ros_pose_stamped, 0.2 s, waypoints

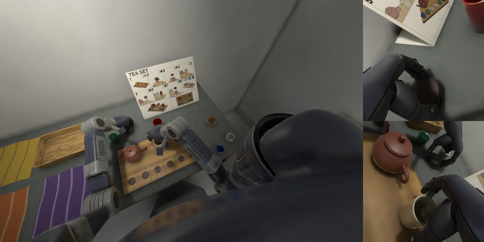R 391 -33 70, 0 -1 -100, 77 64 0, 80, tips 15 -1 124, 24 94 125, 6 94 125, -10 40 66, -21 39 60. L 571 109 30, 0 0 -100, -76 65 0, 48, tips 16 -15 124, 24 -78 125, 7 -78 125, -10 -40 58, -21 -39 53. Base. Head -25 56. Camera 96 -29 675, 50 -23 -83, -42 -91 0
right_pose: {position: {x: 0.3910, y: -0.0328, z: 0.0699}, orientation: {x: 0.423, y: 0.906, z: -0.003, w: 0.002}}
right_gripper: {position: 0.0800}
right_thumb: {thumb_x: 0.0152, thumb_y: -0.0010, thumb_z: 0.1242}
right_index: {index_x: 0.0239, index_y: 0.0940, index_z: 0.1253}
right_middle: {middle_x: 0.0061, middle_y: 0.0941, middle_z: 0.1250}
right_ring: {ring_x: -0.0098, ring_y: 0.0402, ring_z: 0.0659}
right_little: {little_x: -0.0213, little_y: 0.0387, little_z: 0.0596}
left_pose: {position: {x: 0.5705, y: 0.1087, z: 0.0299}, orientation: {x: -0.419, y: 0.908, z: 0.001, w: 0.002}}
left_gripper: {position: 0.0477}
left_thumb: {thumb_x: 0.0157, thumb_y: -0.0151, thumb_z: 0.1243}
left_index: {index_x: 0.0238, index_y: -0.0782, index_z: 0.1253}
left_middle: {middle_x: 0.0066, middle_y: -0.0775, middle_z: 0.1252}
left_ring: {ring_x: -0.0095, ring_y: -0.0405, ring_z: 0.0583}
left_little: {little_x: -0.0211, little_y: -0.0393, little_z: 0.0530}
base: {forward: 0.0000, left: 0.0000, turn_left: 0.000}
head: {pan: -0.435, tilt: 0.981}

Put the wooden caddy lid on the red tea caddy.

right_pose: {position: {x: 0.3905, y: -0.0332, z: 0.0956}, orientation: {x: 0.423, y: 0.906, z: -0.002, w: 0.001}}
right_gripper: {position: 0.0803}
right_thumb: {thumb_x: 0.0154, thumb_y: -0.0012, thumb_z: 0.1241}
right_index: {index_x: 0.0238, index_y: 0.0942, index_z: 0.1252}
right_middle: {middle_x: 0.0060, middle_y: 0.0943, middle_z: 0.1250}
right_ring: {ring_x: -0.0099, ring_y: 0.0401, ring_z: 0.0657}
right_little: {little_x: -0.0206, little_y: 0.0388, little_z: 0.0591}
left_pose: {position: {x: 0.5709, y: 0.1078, z: 0.0534}, orientation: {x: -0.420, y: 0.908, z: 0.001, w: 0.002}}
left_gripper: {position: 0.0331}
left_thumb: {thumb_x: 0.0165, thumb_y: -0.0330, thumb_z: 0.1214}
left_index: {index_x: 0.0227, index_y: -0.0688, index_z: 0.1237}
left_middle: {middle_x: 0.0065, middle_y: -0.0682, middle_z: 0.1224}
left_ring: {ring_x: -0.0097, ring_y: -0.0409, ring_z: 0.0577}
left_little: {little_x: -0.0211, little_y: -0.0403, little_z: 0.0516}
